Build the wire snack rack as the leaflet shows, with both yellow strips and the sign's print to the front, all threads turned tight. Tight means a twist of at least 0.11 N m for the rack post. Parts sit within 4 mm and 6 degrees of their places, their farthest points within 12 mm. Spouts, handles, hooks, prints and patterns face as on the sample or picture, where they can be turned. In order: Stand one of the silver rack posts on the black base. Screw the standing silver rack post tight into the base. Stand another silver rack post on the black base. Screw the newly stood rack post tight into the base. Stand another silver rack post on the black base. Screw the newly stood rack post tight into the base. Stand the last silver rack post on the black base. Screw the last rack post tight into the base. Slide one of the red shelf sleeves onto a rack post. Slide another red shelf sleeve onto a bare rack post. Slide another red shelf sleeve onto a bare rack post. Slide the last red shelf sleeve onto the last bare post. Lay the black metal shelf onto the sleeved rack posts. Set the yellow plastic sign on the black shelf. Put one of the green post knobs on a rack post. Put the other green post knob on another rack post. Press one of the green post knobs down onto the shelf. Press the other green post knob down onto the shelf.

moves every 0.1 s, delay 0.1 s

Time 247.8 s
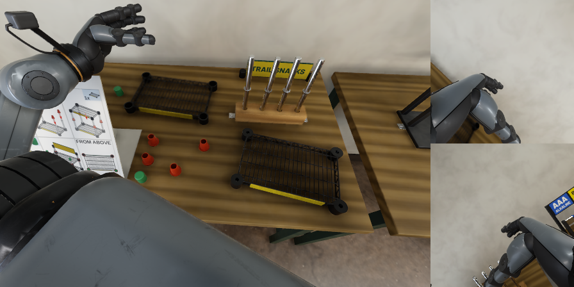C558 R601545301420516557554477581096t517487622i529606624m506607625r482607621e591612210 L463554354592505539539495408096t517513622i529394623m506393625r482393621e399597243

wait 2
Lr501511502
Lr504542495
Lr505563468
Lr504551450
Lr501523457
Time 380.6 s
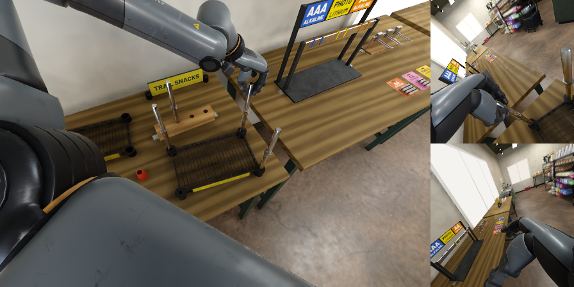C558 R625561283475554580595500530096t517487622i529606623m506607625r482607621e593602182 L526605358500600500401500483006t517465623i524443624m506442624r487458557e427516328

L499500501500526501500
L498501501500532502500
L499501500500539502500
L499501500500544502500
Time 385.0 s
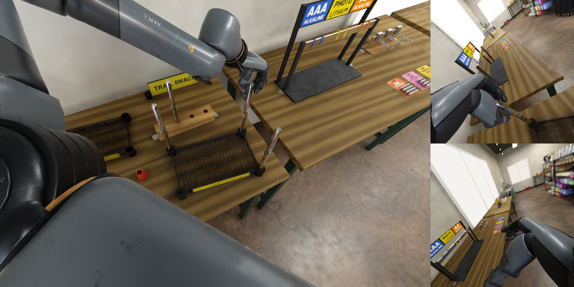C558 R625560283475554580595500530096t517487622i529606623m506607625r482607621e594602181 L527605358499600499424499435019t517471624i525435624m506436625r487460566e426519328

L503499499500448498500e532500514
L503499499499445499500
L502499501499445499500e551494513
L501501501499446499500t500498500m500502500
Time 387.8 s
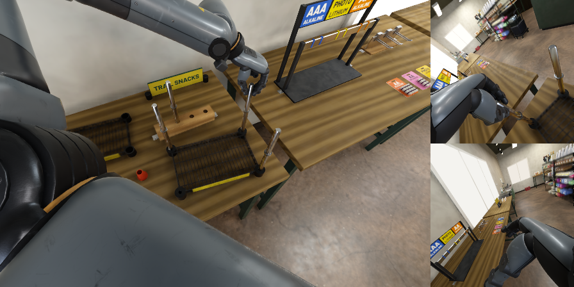C558 R625561284475554580595500530096t517487622i529606623m506607625r482607621e593602182 L527605358500600501400500498006t517464623i525442624m506442625r487458557e427518329

L498501500500538502500
L498501500500545502500
L497502500500550502500
L497502499500553501500
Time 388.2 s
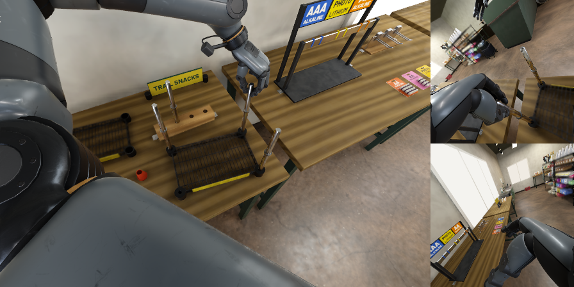C558 R625561284475554580595500530096t517487622i529606623m506607625r482607621e593602181 L527605357500600501416500554006t517464623i525442624m506441625r487458557e434530336

R499500500 L497502499500554502500e544514514
L497502499500555502500
L497501499501555503500
L498501499501555503500e545503502
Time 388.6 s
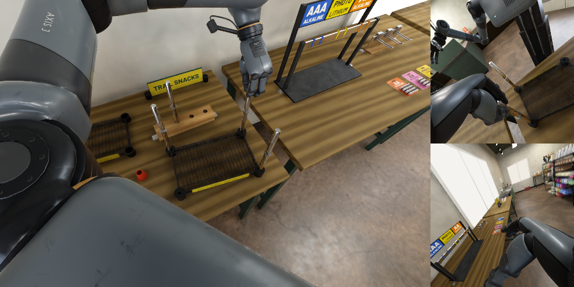C558 R625561284475554580595500530096t517487622i529606623m506607625r482607621e593602181 L526604358501600499471501596006t517464623i525442624m506442625r487458557e448535339

L498501499502555502500
L498501500502555502500t501483494i499508497m500509496r500499500e533499498
L499501500502555502500t500496499i500502500m500502500r500499500e526497497
R499499498 L500500500502549502500t500501500i500499500m500499500r500501500e521489496
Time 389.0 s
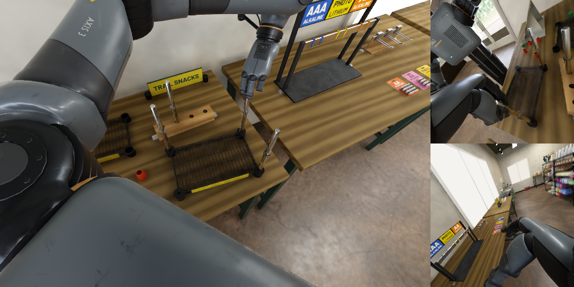C558 R625561284475554580595500530096t517487622i529606623m506607625r482607621e593602181 L526605358501600499549500587006t517465624i524442624m506442625r486458556e464537340

L499500500502529502500i500499500m500498500r500501500
L499501501502511501500t498501500i500498500m500497500
Lt498501499i500497500m500497500
L499500501501501500500t499504499i500495500m500495500r500501502
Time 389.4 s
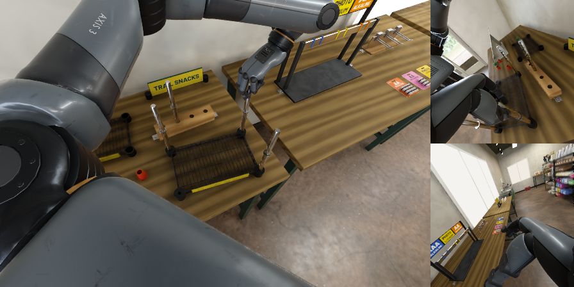C558 R625561283475554580595500530096t517487622i529606623m506607625r482607621e593602182 L526605358500600499583500555011t518468624i525440624m506440625r487458557e469534339

Lt499504499i500497500r500501505
Li500498500r500501505
L500500500500495500500t500501500r500501506
L501500500500481500500r500500505e501499500
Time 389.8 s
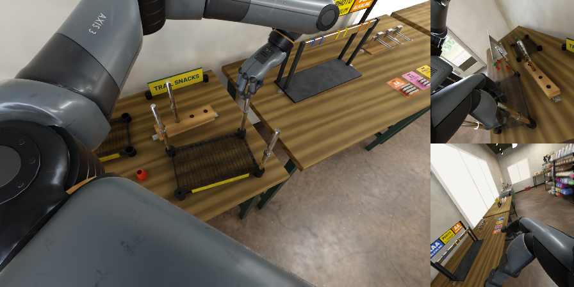C558 R625561283475554580595500530096t517487622i529606623m506607625r482607621e593602181 L526605358500600500584500555019t517472623i525436624m506436625r487459561e469534339

L501500501500469500500t500499500r500500504
L500500501500463499500
L498501500500462499500t500497500i500503500m500505499e483499502
R499499500 L498500500500463499500t500496500i500504500m500506499r500500501
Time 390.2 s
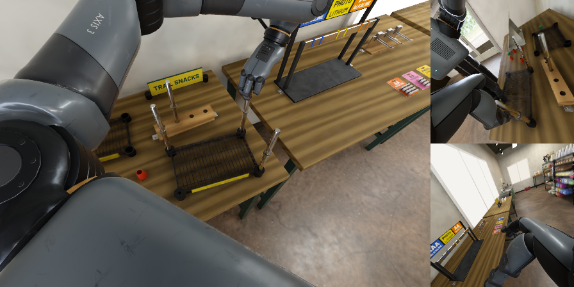C558 R625561283475554580595500530096t517487622i529606623m506607625r482607621e593602181 L527605358500600500556500583019t517471623i525436624m506435625r487460566e467534339

L499499500499468499500i500504500m500505500
L500499500499482499500t500497500i500504500m500499500
L500500500t500497500i500504500
L500500500500499500500t500497500i500505500
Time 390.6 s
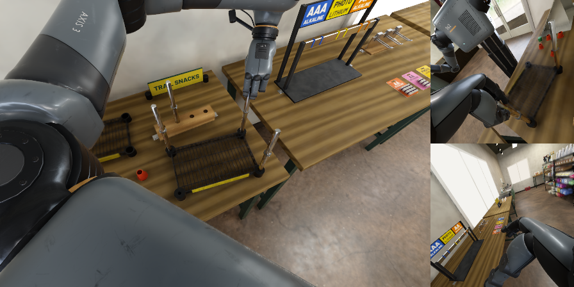C558 R625561283475554580595500530096t517487622i529606623m506607625r482607621e594602181 L527605358500600500515500599011t517467623i525441625m506439625r487460567e460534340

L500500500500500500500t500499500i500501500m500501500
Lt501494498i500503498m500504499r500500498
Lt501489496i500506497m500507497r500500497
L500500500500505500500t501487495i499507497m500507497r500500497
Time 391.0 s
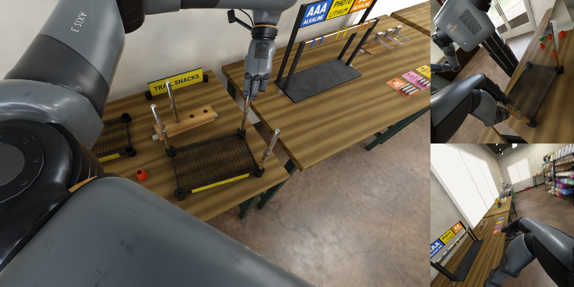C558 R625561283475554580595500530096t517487622i529606623m506607625r482607621e593602182 L526605358500600500515500599009t517466623i525442624m506440624r487460566e460534340

L501500500500519500500t501488496r500500497e514499499
L501500501501531501500r500500497
L501499501501536501500t501487496i499507498m500506498r500500497
L501499500501537501500i499508498r500500497e516499498
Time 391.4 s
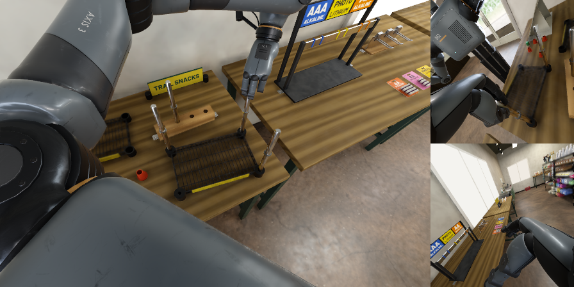C558 R625561283475554580595500530096t517487622i529606623m506607625r482607621e593602181 L526605358500600500545500589007t519464623i525442624m506441624r487460562e466535340

L501500501500537501500t498489496r500500497
L501499501500533501500t497487495i499510496
L501499500501519501500t497485495i499511496m500507497r500499498
L501499500501506500500t497484494m500508496
